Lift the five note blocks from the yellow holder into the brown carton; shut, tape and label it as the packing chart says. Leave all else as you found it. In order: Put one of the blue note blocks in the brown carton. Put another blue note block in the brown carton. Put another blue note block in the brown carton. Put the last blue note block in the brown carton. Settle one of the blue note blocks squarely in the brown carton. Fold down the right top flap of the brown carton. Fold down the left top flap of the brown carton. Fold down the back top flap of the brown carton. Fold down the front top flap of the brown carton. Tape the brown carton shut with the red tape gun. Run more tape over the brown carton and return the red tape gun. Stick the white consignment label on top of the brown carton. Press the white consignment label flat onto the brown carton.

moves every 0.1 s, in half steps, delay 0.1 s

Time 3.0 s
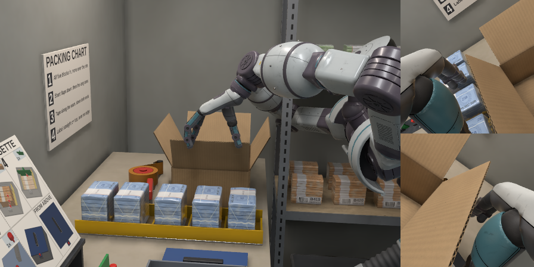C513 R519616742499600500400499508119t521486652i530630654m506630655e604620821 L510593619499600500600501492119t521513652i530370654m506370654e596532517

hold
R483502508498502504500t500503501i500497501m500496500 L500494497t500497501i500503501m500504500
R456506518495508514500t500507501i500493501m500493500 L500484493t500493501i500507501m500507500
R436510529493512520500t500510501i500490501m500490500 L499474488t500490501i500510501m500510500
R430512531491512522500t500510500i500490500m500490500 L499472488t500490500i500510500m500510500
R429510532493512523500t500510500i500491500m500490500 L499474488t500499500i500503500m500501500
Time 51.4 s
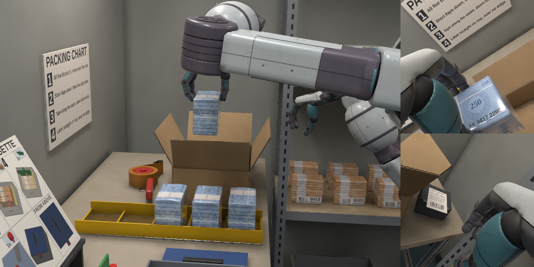C513 R593605714485597519440476576040t521528653i530588655m506588654e680641638 L507562646500600500599500489072t521488654i530396655m506395654e503513532

L571522546e523500563
L555538536e517520552
L538558526e511530537
L522576516e505540526
L512594509e501552517
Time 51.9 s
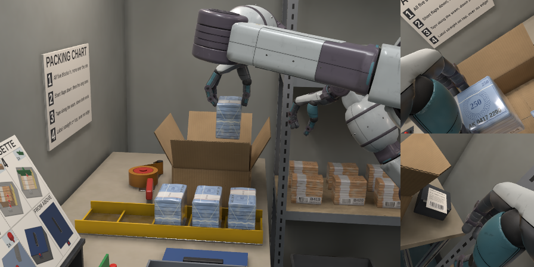C513 R593605714485597519440476576040t521528653i530588655m506588654e680641638 L524570658500600500599500489072t521488654i530396655m506395654e509512547

L505600506e500556513
L502578503e500542507
L500538500e500522503
Le500502500
hold
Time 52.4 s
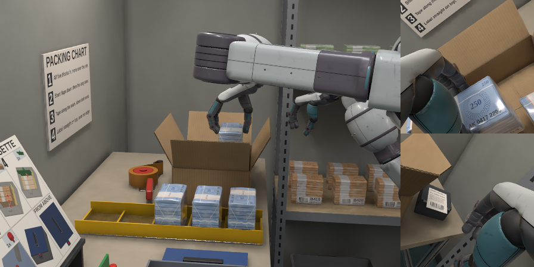C513 R593605714485597519440476576040t521528653i530588655m506588654e680641638 L525592660500600500599499489072t521488654i530396655m506395654e509524550

hold
L502494499
L501498502
L502514506
L503534508
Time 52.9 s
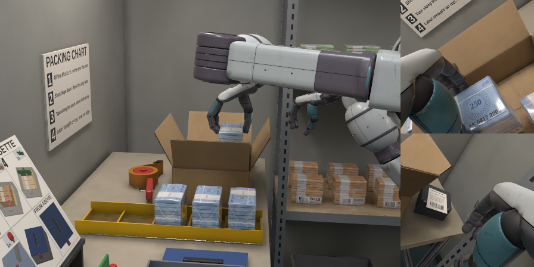C513 R593605714485597519440476576040t521528653i530588655m506588654e680641638 L525591659500600500599500489072t521488654i530396655m506395654e509524550

L504552505e504528512
L501562502e503532508
L502576499e503540508
L502586499e505548506
L503592498e506552508
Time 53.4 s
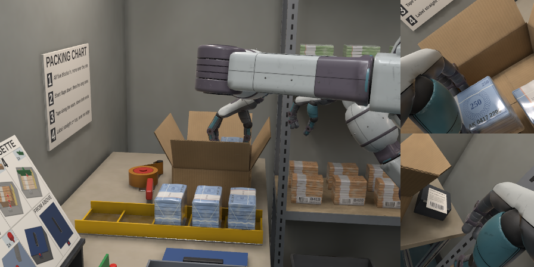C513 R593605714485597519440476576040t521528653i530588655m506588654e680641638 L525607661500600500599499489072t521488654i530396655m506395654e510532552

L502584499e508546507
L502562499e506534505
L502538499t501480498i500513499m500507499e504520502
L500514497t500493500i500504500m500502500
Lt500501500i500499500m500499500
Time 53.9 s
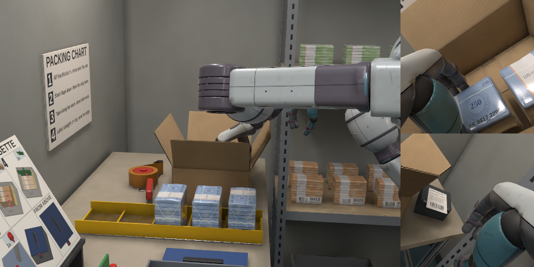C513 R593605714485597519440476576040t521528653i530588655m506588654e680641638 L525626661501600500599499489072t521488654i530396655m506395654e511543554

hold
Lt500501500
Lt500502500i499500500m500499500
Lt500504500i500498500m500497500
Lt499505500i500496500m500496500
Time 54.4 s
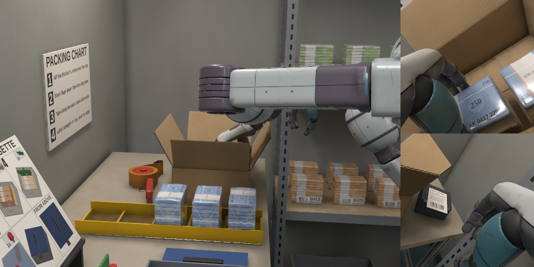C513 R593605714485597519440476576040t521528653i530588655m506588654e680641638 L525626661501600500599499490076t522490654i529394654m506393654e511543553

Lt499505500i500497500m500498500
Lt499505499i500499500
L504502499t499505499m500501500
hold
Lt499506499
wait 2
L506482498
L506462498t499508499i500499500m500498500
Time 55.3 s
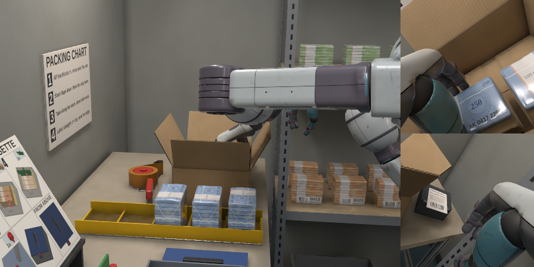C513 R593605714485597519440476576040t521528653i530588655m506588654e680641638 L524627661501600500599499490081t521492653i529390655m506391654e511543553

L498434494t499511499i500496500m500496500e491460492
L486418488e487448483
L466410478e480444465
L447414470t501497500e478446451
L436416463t501495501e475448444
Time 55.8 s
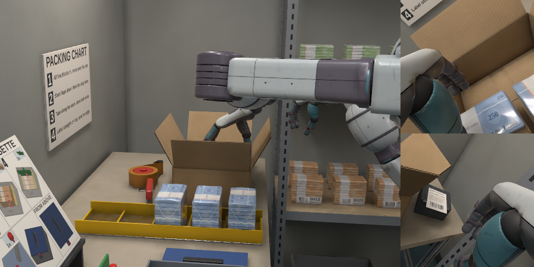C513 R594605714485597519440476576040t521528653i530588655m506588654e680641638 L522610659500600500599500489095t520503653i529387655m506387654e509534549

L436418463500502500500e476450443
L438418462e481454442
L440420461e485456441
L439436451e483464435
L438458439e481476426
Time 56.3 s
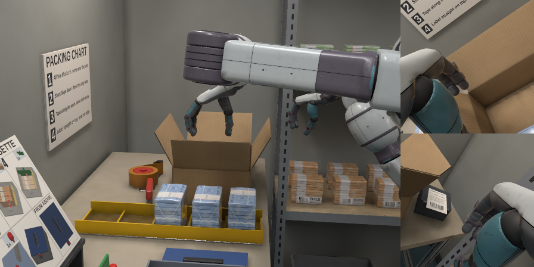C513 R593604714485597519440475576040t521528653i530588655m506588654e680641638 L506589649500600501599500488091t521498653i529387655m506387654e503521534

L438478426e480486415
L438486416e482490408
L439500411e485500401
L442508408499500498500e489504403
L447514415e493506409
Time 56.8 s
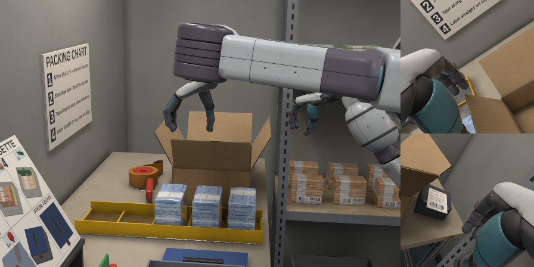C513 R593605714485597519440476576040t521528653i530588655m506588654e680641638 L491583630500600501599500488090t521498654i529387655m506387654e499518512

L453530422e496516420
L464548437e496526435
L470564448e498532448
L482586461e499544466
L488594469500498500500e500548477
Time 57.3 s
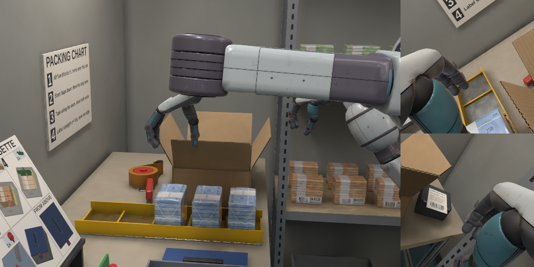C513 R593605714485597519440476576040t521528653i530588655m506588654e680641638 L480590612500600500599500488091t521498654i529387655m506387654e497523493

L495604474e499554486
L496604475500498500500e500554487
L496564485
hold
hold
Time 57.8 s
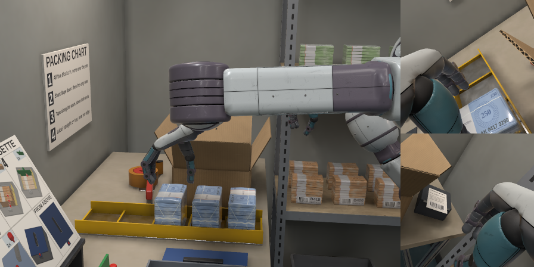C513 R593605714485597519440476576040t521528653i530588655m506588654e680641638 L477616604501600500599499489090t521498654i529387655m506387654e498535489

hold
L502518499
L500534497
L502540496500502500500
L502534499
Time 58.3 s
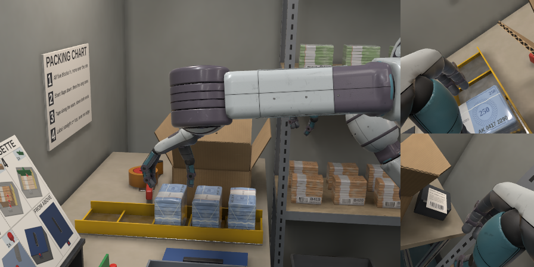C513 R594605714485597519440476576040t521528653i530588655m506588654e680641638 L478619604501600500599499489090t521498654i529387655m506387654e498537489

L502530499e499510506
L502530499
L500518500
hold
hold
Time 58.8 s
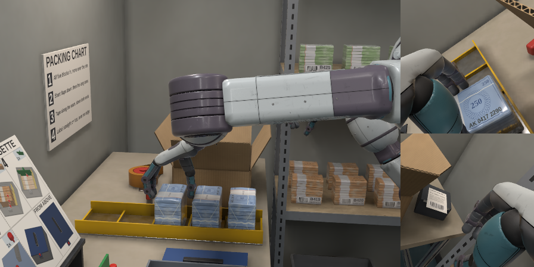C513 R593605714485597519440476576040t521528653i530588655m506588654e680641638 L478627604501600500599500488090t521498654i529387655m506387654e498540489

hold
Li500502500m500502500
Lt500496500i500505500m500505500
Lt500493500i500509500m500508500
Lt500490500i500510500m500510500
Lt500490500i500510500m500511500
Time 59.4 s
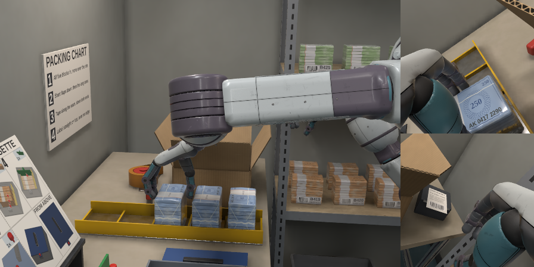C513 R593605714485597519440476576040t521528653i530588655m506588654e680641638 L478627604500600500599500489082t521494654i529392655m506392655e498540489

Lt500496500i500499500m500499500
Lt500493500i500505500m500502499
Lt501482499i500512500m500506499
L501496502t501475498i500518499m500510499
L501480502
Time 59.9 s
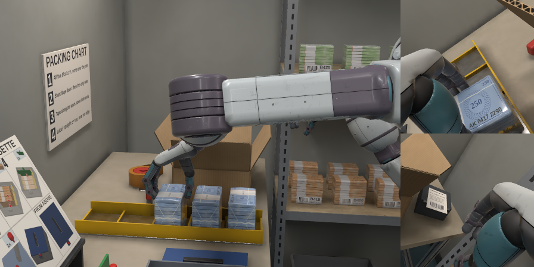C513 R593605714485597519440476576040t521528653i530588655m506588654e680641638 L478627604500600500599500489073t521489653i530396655m506395654e498540489

L501458502t501474497i500519498m500511498
L498420501e500456493
L500386500e500440490
L500374500e501434492
L502380499e503440490
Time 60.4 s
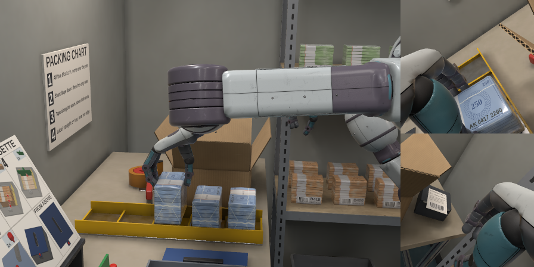C513 R593604714485597519440475576040t521528653i530588655m506588654e680641638 L477614604500600500599500489072t521489654i530397655m506396655e497533488

L500390500500510500500e505442484
L498396501500522500500e507446472
L500406500499532498500e508452464
L500408500499538498500e510458460
L500406500500540500500e511460459
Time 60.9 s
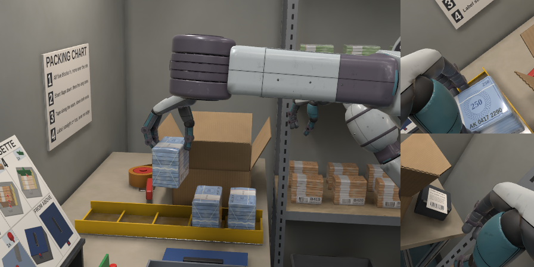C513 R593605714485597519440476576040t521528653i530588655m506588654e680641638 L478589604500600500598500479072t521489654i530397655m506396655e499520482

L501408502500540500500e511464461
L503418508502540499500e509470473
L505428516502538499500e507476482
L510440530502538499500e503484500
L514458542502540499500e499492516
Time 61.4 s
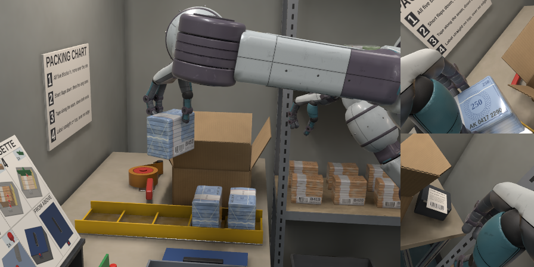C513 R593605714485597519440476576040t521528653i530588655m506588654e680641638 L478567606500600500582500443072t521489654i530397655m506396655e501512474

L519472558502540499500e494496532
L521484567500540500500e491502544
L526492573500538500500e490508553
L526490576502538499500e493508556
L527492575502538499500e493510560
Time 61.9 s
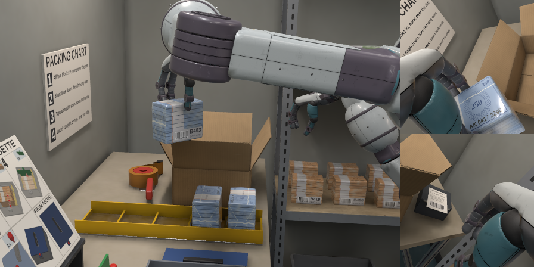C513 R593605714485597519440476576040t521528653i530588655m506588654e680641638 L483561620500600499557499418072t521489654i530397655m506396654e499512483

L527498575502540499500e493516563
L527496575503540500500e496516566
L526492576503540500500e498516570
L527494575500538500500e502518574
L526500573500538500500e501524577
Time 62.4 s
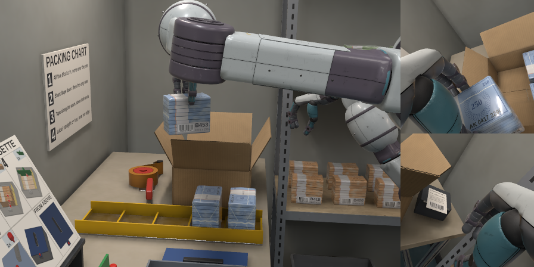C513 R593604714485597519440476576040t521528653i530588655m506588654e680641638 L489561640500600500525500403072t521489654i530397655m506396654e498515500

L525506569502538499500e503528573
L523516563502538499500e505534569
L519528551501530502500e508532560
L516542541501520502500e507534545
L512566526500510500500e503540528
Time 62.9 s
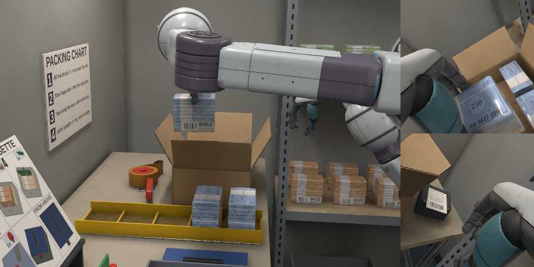C513 R593605714485597519440476576040t521528653i530588655m506588654e680641638 L495565657500600500492500400072t521489654i530397655m506396654e499523519

L508584514e501548514
L504598505e500550503
L501594502e502548499
L502562499e502532499
L502518499e500510497
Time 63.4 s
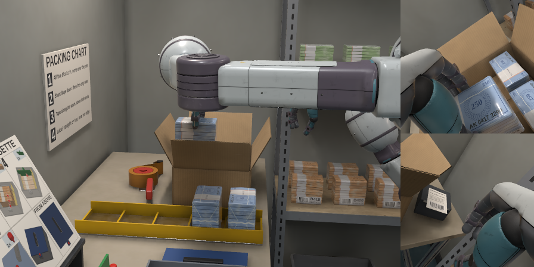C513 R593605714485597519440476576040t521528653i530588655m506588654e680641638 L496588661500600499488499401072t521489654i530397655m506396654e500535523

Le500496497
hold
L503498500
L501516502500502500500
L501538502e501520502
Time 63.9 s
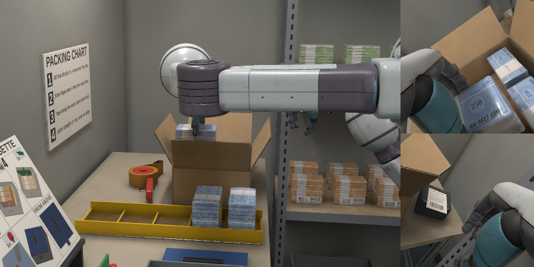C513 R593605714485597519440476576040t521528653i530588655m506588654e680641638 L497591661500600500488500401072t521489654i530397655m506396654e500537523

L502556499500502500500e501530502
L500560500e503532500
L502572499e506538501
L503584498e507544502
L503588498e507546502
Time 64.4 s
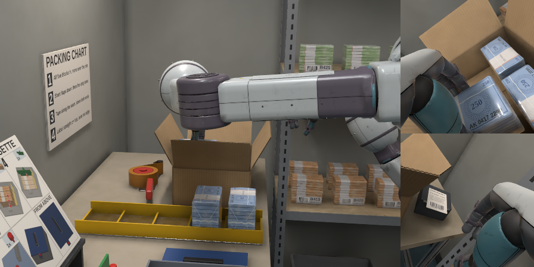C513 R593605714485597519440476576040t521528653i530588655m506588654e680641638 L496604662500600499487500401072t521489654i530397655m506396654e501545524

L500580500e508542504
L502556499e507530502
L502536499t502480498i499513499m501507499e506516501
L502514499t500493500i500505500m500502500
Lt499500500i500499500m500499500
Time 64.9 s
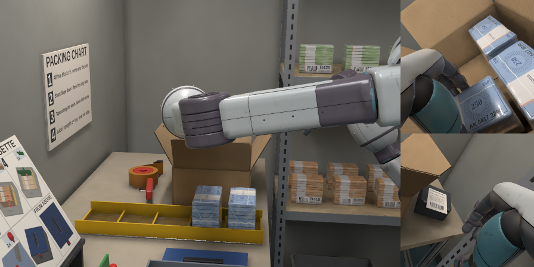C513 R593605714485597519440476576040t521528653i530588655m506588654e680641638 L496625662501600499487499401072t521489654i530397655m506396654e503555525

Lt499500500
Lt500501500i500499500m500499500
Lm500499500
Lt500503500i500497500m500497500
Li500497500
